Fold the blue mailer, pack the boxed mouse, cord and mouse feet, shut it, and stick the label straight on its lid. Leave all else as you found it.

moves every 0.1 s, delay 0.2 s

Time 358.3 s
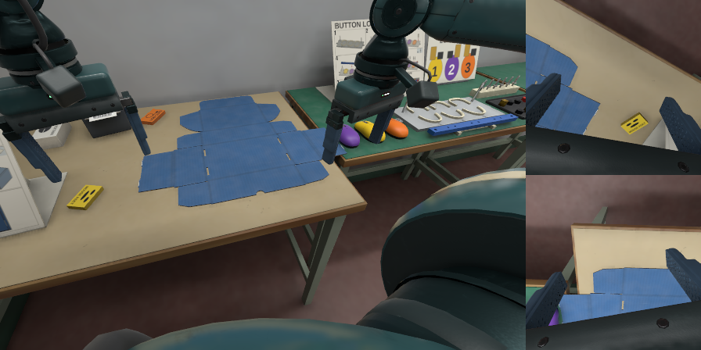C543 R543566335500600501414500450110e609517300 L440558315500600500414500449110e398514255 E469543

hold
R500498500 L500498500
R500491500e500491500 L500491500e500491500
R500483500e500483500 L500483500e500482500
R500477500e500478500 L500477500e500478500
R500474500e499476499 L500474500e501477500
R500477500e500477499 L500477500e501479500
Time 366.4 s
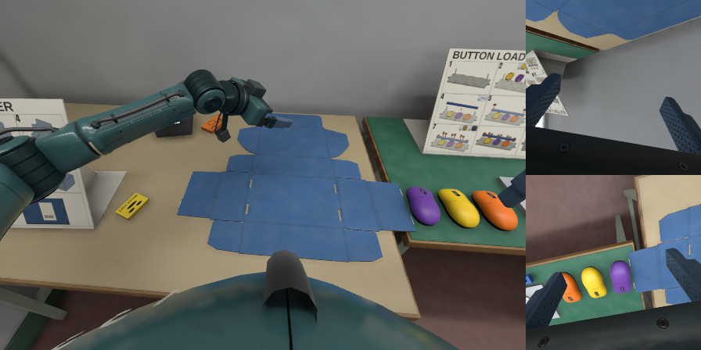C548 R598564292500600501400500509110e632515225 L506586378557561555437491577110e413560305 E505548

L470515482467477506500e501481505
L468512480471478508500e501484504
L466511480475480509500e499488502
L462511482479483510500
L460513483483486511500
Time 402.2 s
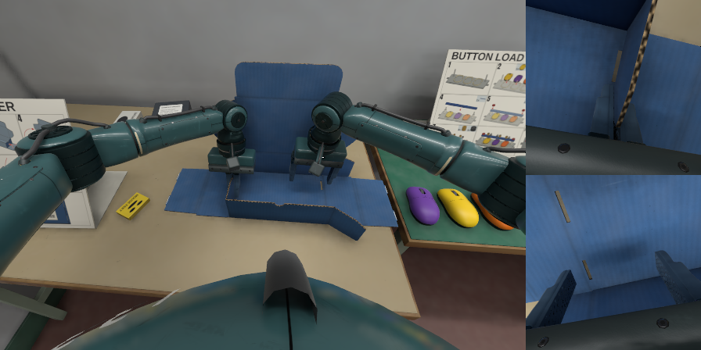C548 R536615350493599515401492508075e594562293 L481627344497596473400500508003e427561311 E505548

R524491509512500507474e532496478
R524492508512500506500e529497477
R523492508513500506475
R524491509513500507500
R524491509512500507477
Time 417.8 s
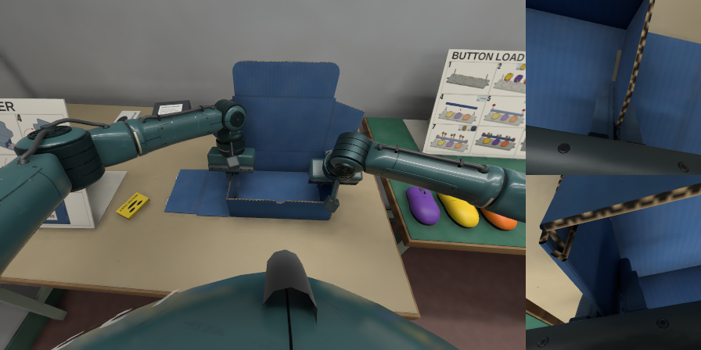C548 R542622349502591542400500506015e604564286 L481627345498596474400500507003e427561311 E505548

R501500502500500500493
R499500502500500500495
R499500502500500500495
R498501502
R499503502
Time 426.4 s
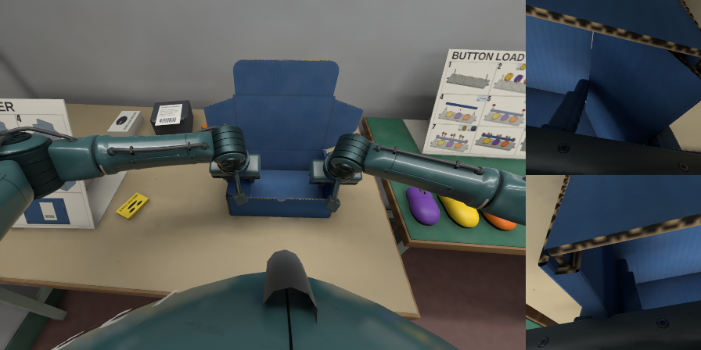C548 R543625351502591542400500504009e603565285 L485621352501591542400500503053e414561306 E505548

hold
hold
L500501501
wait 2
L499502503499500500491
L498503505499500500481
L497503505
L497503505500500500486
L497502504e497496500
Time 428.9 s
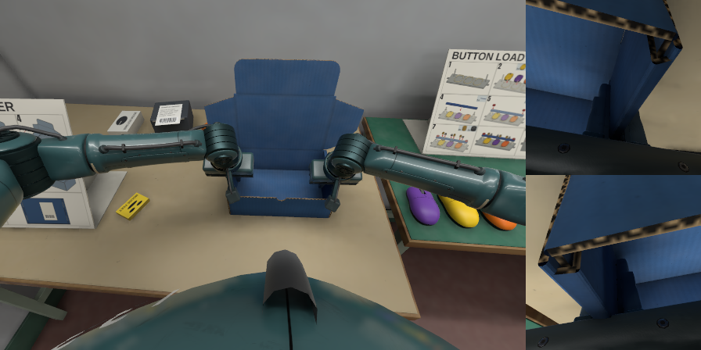C548 R544625351502591542400500505009e603565285 L481621354501591542400499504008e412560305 E505548

hold
L500508502500500500507
L499513502
L499517502500500500507
L498521501499500500507
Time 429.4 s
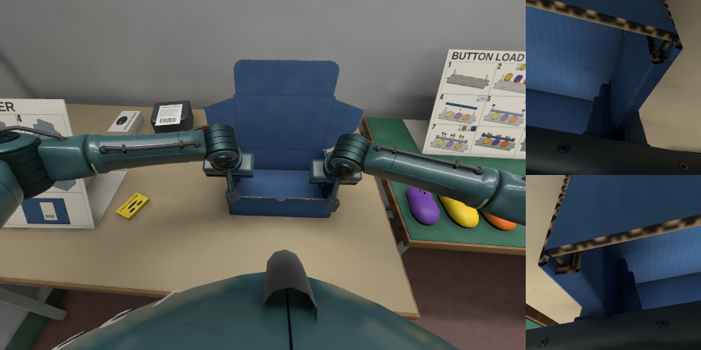C548 R544625351502591542400500505009e603565286 L481622354501591542400500504009e412560306 E505548

L498522500
L497523500
hold
hold
hold
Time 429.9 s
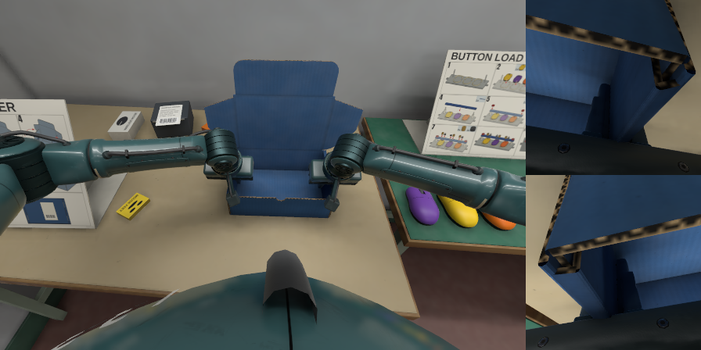C548 R543625351502591542400500505009e603565286 L481624355501591542400500504009e412562305 E505548

L497519501500500500507
L497517501501500500490
R500510500 L498511501
R503505502 L500505502
R513504508 L509503509
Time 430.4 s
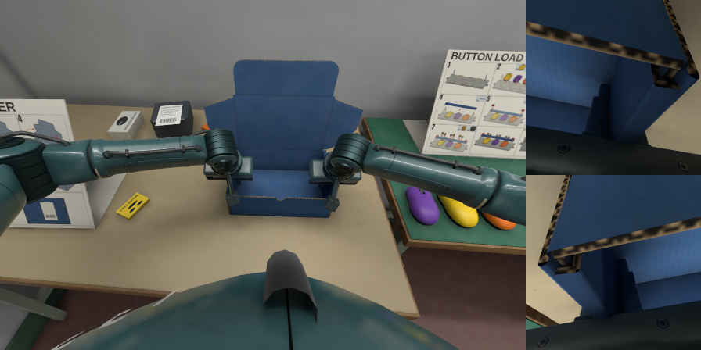C548 R543625351502591542400500505009e603565286 L481625354502591541400500504009e412562305 E505548

R523503516e508493496 L521502516
R529503518e509492496 L527502519
R528503517e508495495 L528503519
R527503517e506497496 L527503519
R524503516501499500525 L524503517501499500525
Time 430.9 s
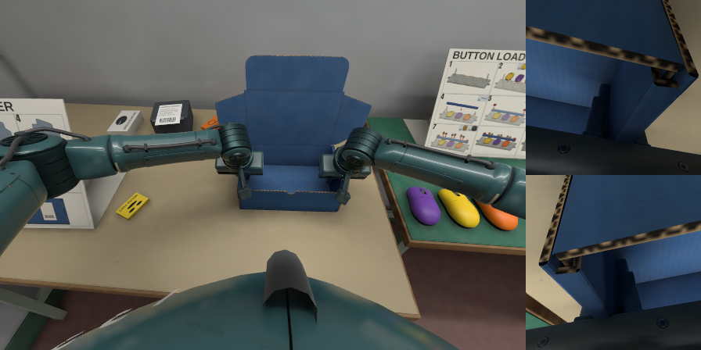C548 R553624357502591542400500505009e607562283 L490624360502591541400500504009e423562309 E505548

R515503510 L515503510
hold
hold
hold
hold
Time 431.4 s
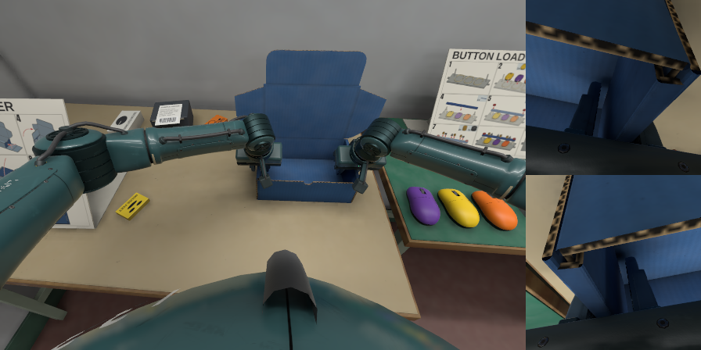C548 R561624362501591542400500504034e608561283 L499624366501591541400500503034e432562311 E505548

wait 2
R503486492498507501513 L499482496500500501500e496488503
R507467484496514501527 L498459492499501501500e491477505
R510456479496516501500 L497446490496501500500e491473505
R513458476495517502526 L495447489491501500500e493474504
R517463475494517502500 L493449491489502501500e497474504
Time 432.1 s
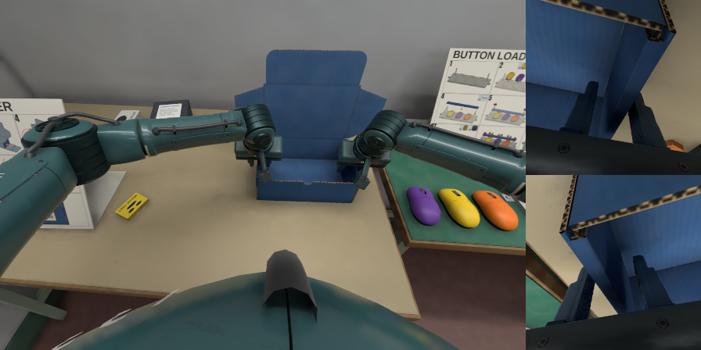C548 R563612356507593537402499520057e612556281 L498609363501592539400500504034e428554312 E505548

R520465473494516502521 L491449491489502501500e497474503
R523464473495517502500 L490448491489502501500
R525465474495517501518 L490448491489502501500
R526467474494516501500 L490448491491502501500
R526468474494516502509 L490448491493501501500
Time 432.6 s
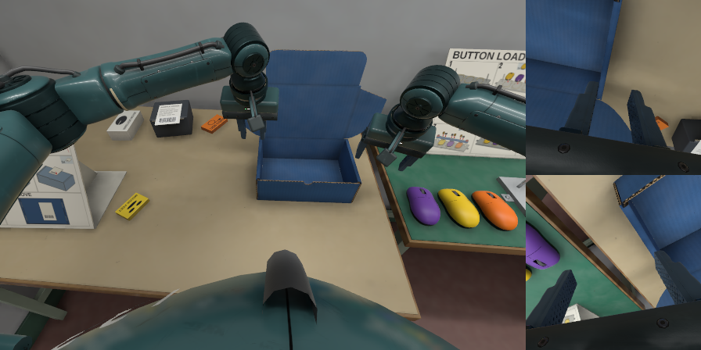C548 R573594343512596527412498547092e620548274 L494583358501598522400500507034e427540313 E505548

R524470476496512501500 L490449491e497466497
R520474480498507500500 L490450492e494458494
R511485488 L491454492e493458491
R504495496499501500500 L493461493e495463490
L495478497e497479493
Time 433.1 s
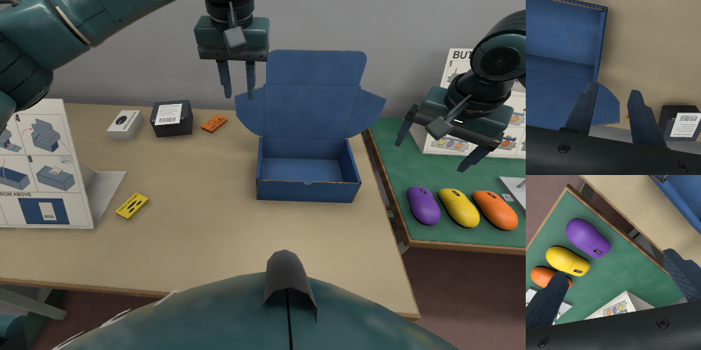C548 R585578331515597518424499565105e626542266 L488555353501599514400500509034e425521311 E505548

hold
hold
hold
hold
hold
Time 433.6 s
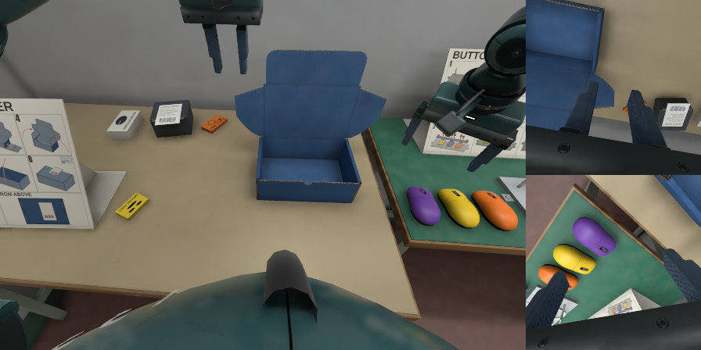C548 R586577330515597517424500565105e625542266 L486546352501599513400500509034e424516309 E505548

R500500499 L501500499
R499499498 L501499499
L500499499
hold
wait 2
B500501501
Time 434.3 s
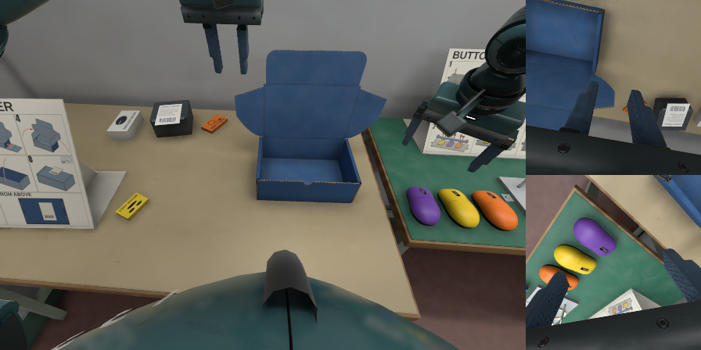C548 R585577330515597517424500565105e626542266 L487546351501599513400500509034e424515309 E505548

B501504504
B502509508
B503514513
B504519518
B506524522
B506528526
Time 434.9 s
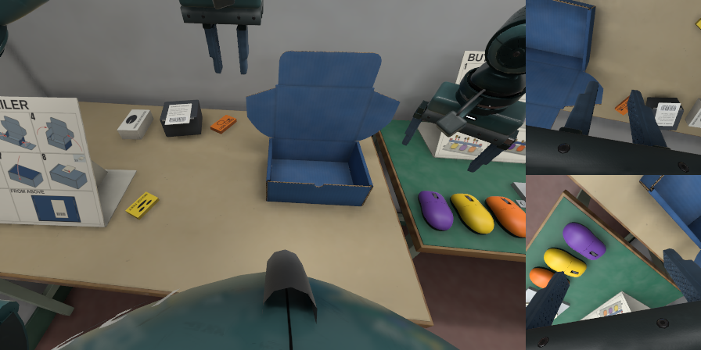C548 R585577330514597517424500565105e625542266 L487546351501599513400499508034e424515309 E505548

B507531529
B507533530
B507535532
B507536533
R500499500 B507535533
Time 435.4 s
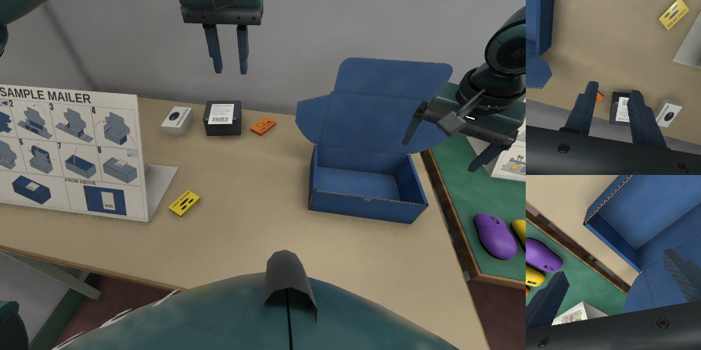C548 R585577330515597517424500565105e628542263 L487546351501599513400500509034e427515309 E505548

B507535532
B507534531
B507531529
B506528527
B505524523
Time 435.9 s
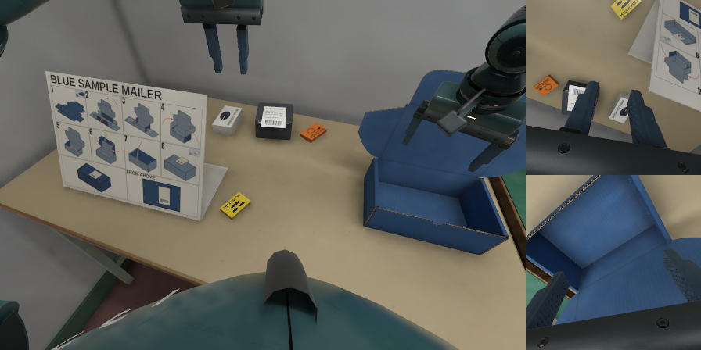C548 R586577330515597517424500565105e626542266 L487546351501599513400500509034e424515309 E505548

B505520519
B504515514
B502511510
hold
B501503503
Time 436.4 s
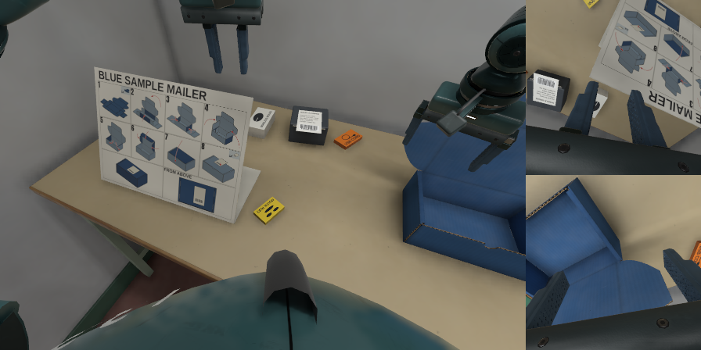C548 R586577330515597517424500565105e626542265 L487546351501599513400500509034e424515309 E505548

B504506506
B508511512
B511517519
B514523524
B516528528
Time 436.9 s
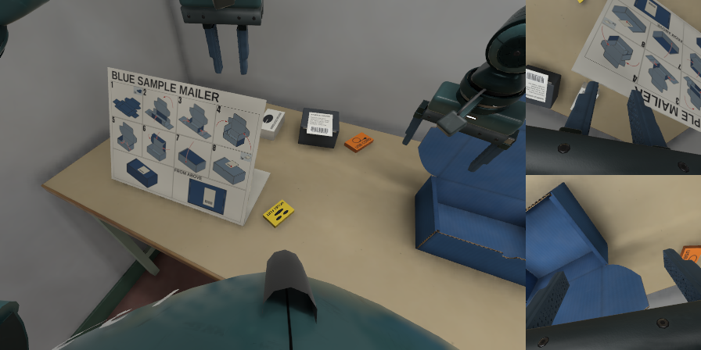C548 R585577330514597517424500565105e625542266 L487546351501599514400499509034e424515309 E505548

B518531532
B520533535
B521535537
B521536538
B520535537
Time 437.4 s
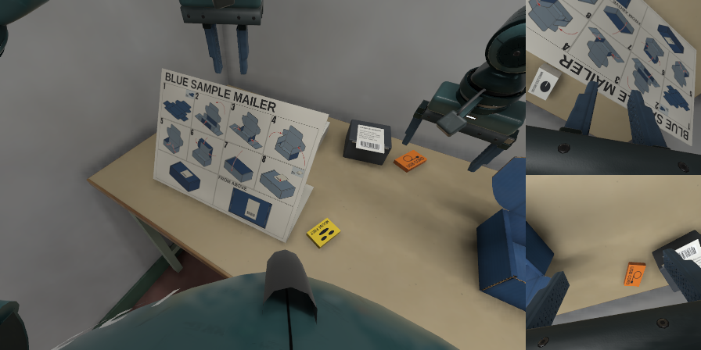C548 R585577330515598517424500565105e628542262 L487546351501599513400500509034e427515309 E505548

B520534536
B519532534
B517529530
B514524526
B512520521
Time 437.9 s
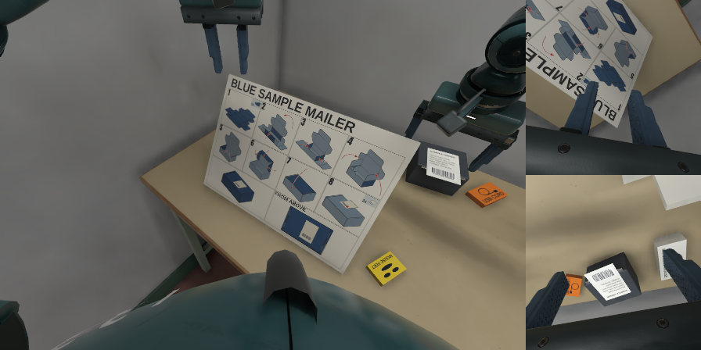C548 R586577330515597517424500565105e628542263 L487546351501599513400500509034e427515309 E505548

B509515516
B506509510
hold
hold
hold
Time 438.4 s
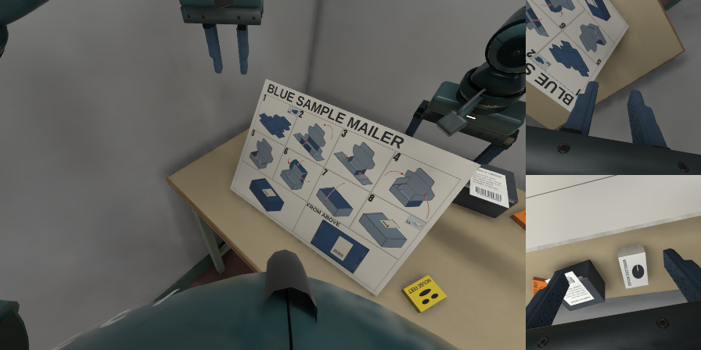C548 R586577330515597517424500565105e626542266 L487546351501599513400500509034e425515309 E505548

hold
hold
hold
hold
E493500
E472500
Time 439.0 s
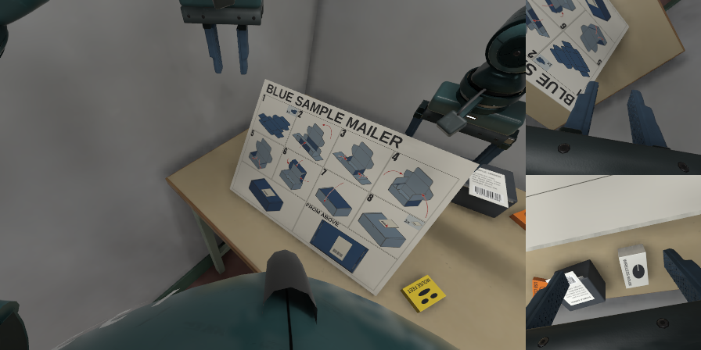C548 R585577330515597517424500565105e626542266 L486546351501599513400500508034e424515309 E505548

E441500
E408500
E380500
E362500
E357500
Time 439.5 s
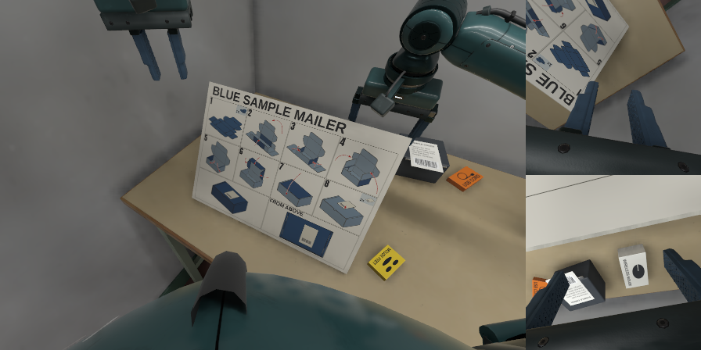C548 R546577353508597521406500535105e605542306 L445546339496599513403500474034e401515278 E485548

E364500
E383500
E412500
E448500
hold
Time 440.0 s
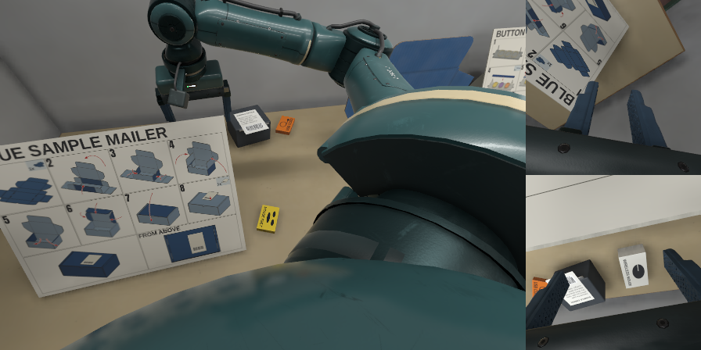C548 R451577351492597521407500464105e526542356 L385546274488599507445500416034e392515199 E443548

hold
hold
hold
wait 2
R489507517
R479514534
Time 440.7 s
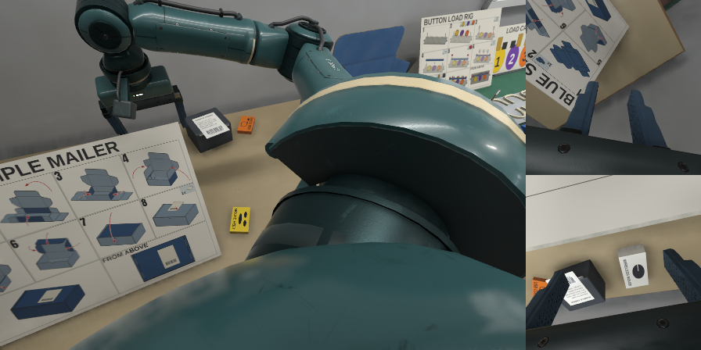C548 R444577348491597520409500459105e519542357 L382546268488599506450500414034e394515193 E440548

R477520539
R477524537
R480531531
R482538525501501501500
R485542520
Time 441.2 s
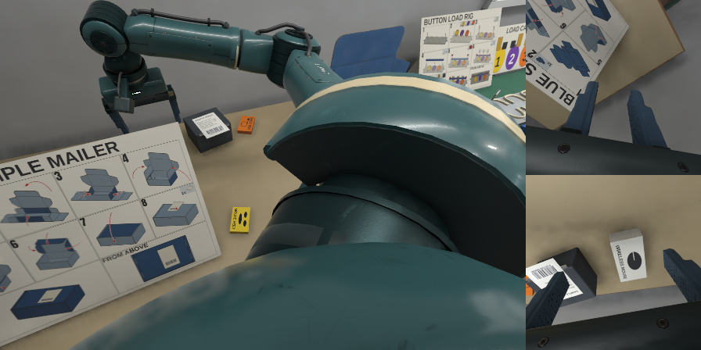C548 R434587365491598520409500459105e512546356 L382546268488599506450500414034e394515193 E440548

R488539516e489512496
R493524510e494505498
hold
hold
R500500500
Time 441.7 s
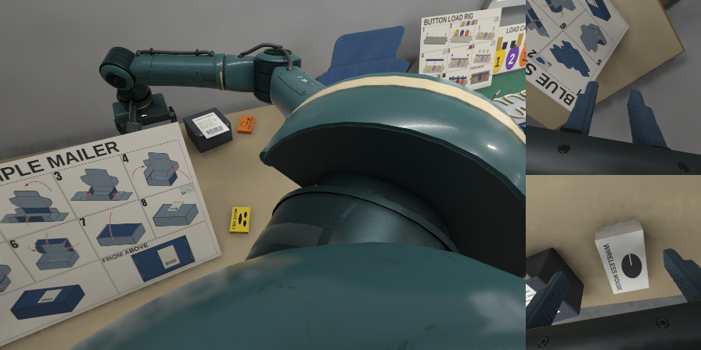C548 R428604374491598520408500460105e507551354 L382546268488599506450500414034e394515193 E440548

R498502503
R488510517
R479519530
R481523528
R487523519
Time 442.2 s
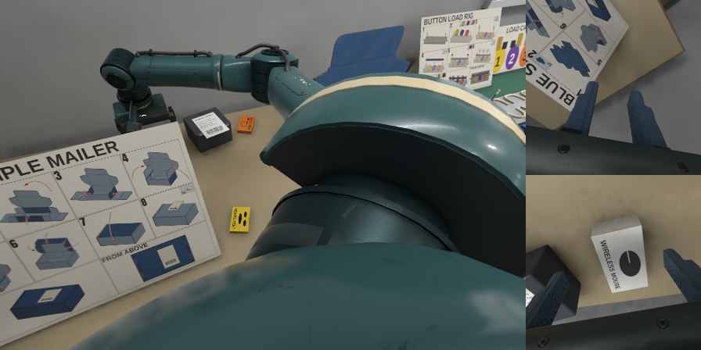C548 R423609381491598520408500460105e501552352 L382546268488599506450500414034e394515193 E440548

R494524510
R498527504
R499527501
R499524500
R499514500
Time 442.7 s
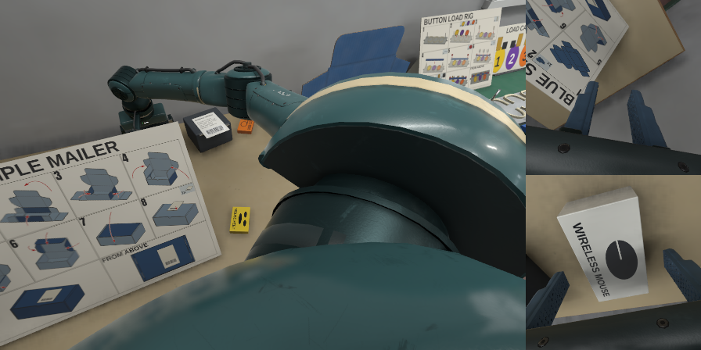C548 R420621386491598520408500460105e494558348 L382546268488599506450500414034e394515193 E440548

hold
hold
R501499500500500500460
R500500500500500500460
R500500500500500500460
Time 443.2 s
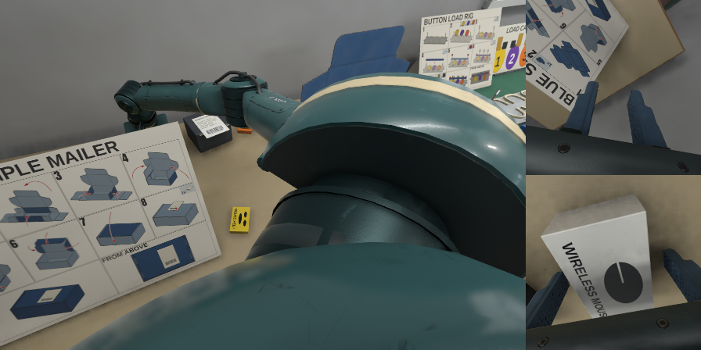C548 R420627386491598520408500460104e493560347 L382546268488599506450500414034e394515193 E440548

R500500500500500500467
hold
R500500500
hold
hold
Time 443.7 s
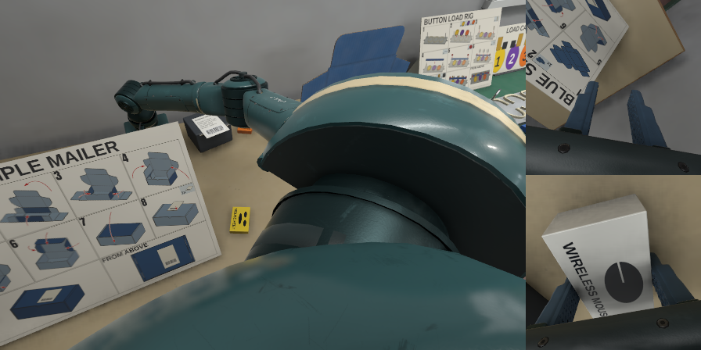C548 R420627386491598520408500460065e493560347 L382546268488599506450500414034e394515193 E440548

R501497499
R505480498
R511461498e520481513
R523456495
R533461492
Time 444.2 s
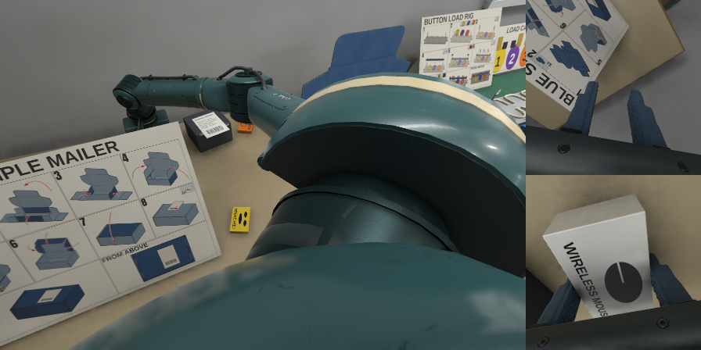C548 R422618385491597521408500460066e498556350 L382546268488599506450500414034e394515193 E440548

R541468491
R546474489
R548480488
R551483488499500499500
R551485488
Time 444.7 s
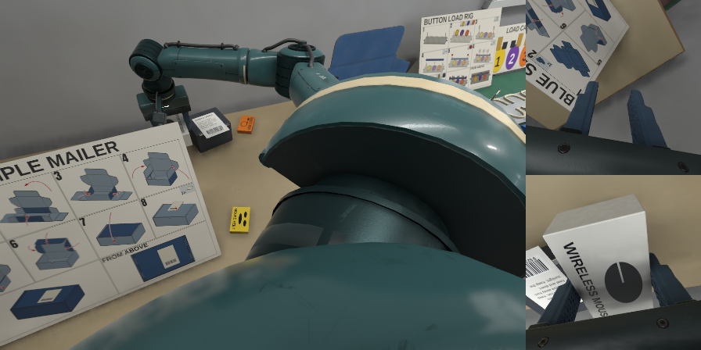C548 R444601380491597522408500460066e524549356 L382546268488599506450500414034e394515193 E440548

R551486488
R550486487
R551487488
R552488488
R552489489498501500500
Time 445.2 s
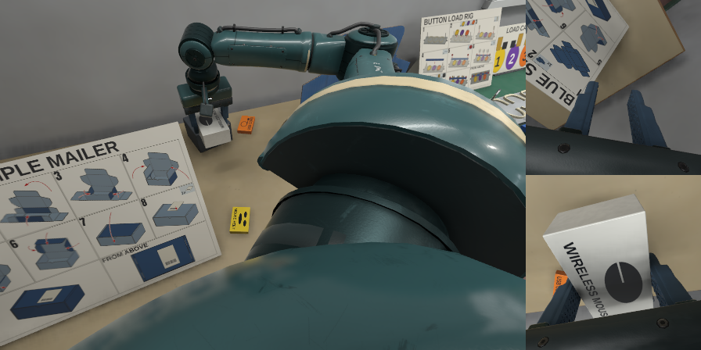C548 R472592374491597522409500460066e552541352 L382546268488599506450500414034e394515193 E440548

R552491490
R553492492e547483467
R553495494
R553497497499501500500
R552501501
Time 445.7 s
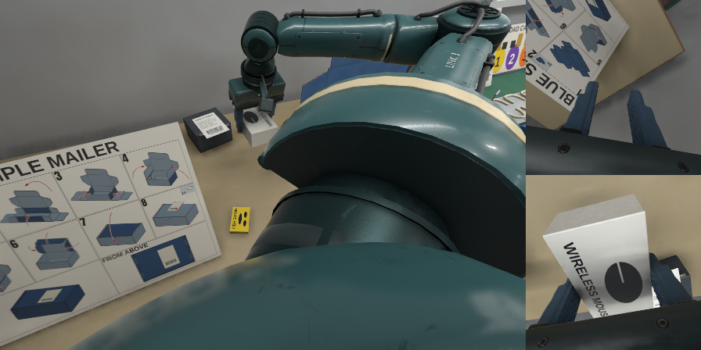C548 R501588369491597521408500460066e578531335 L382546268488599506450500414034e394515193 E440548

R553504504500501500500e530490458
R552507507e525496461
R551509511
R550512514
R548514516
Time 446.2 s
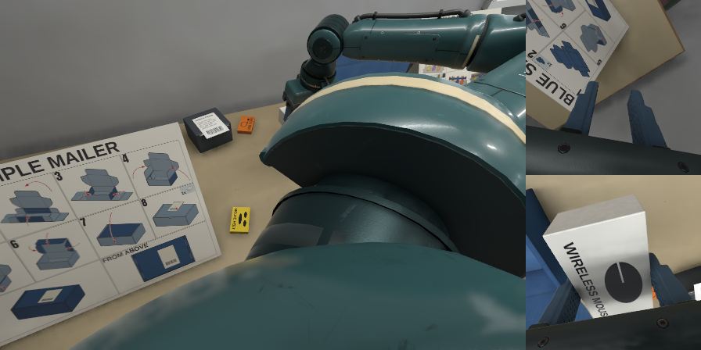C548 R531591372491597521408500461066e594526313 L382546268488599506450500414034e394516193 E440548

R548515518
R547516518e506507488
R547517520
R545517520
R539515518
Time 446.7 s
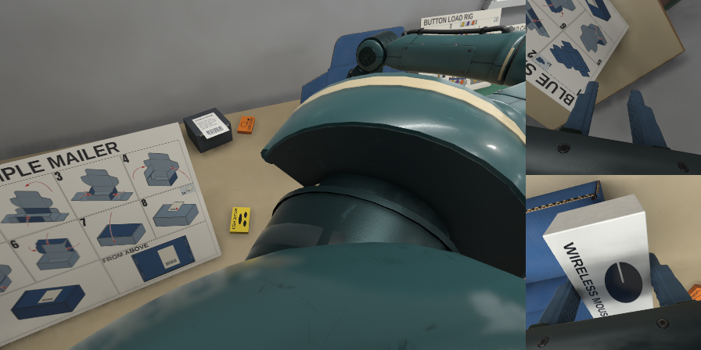C548 R558599381491598520408500461066e597528306 L382546268488599506450500414034e394516193 E440548

R531512514
R518507508
hold
hold
hold
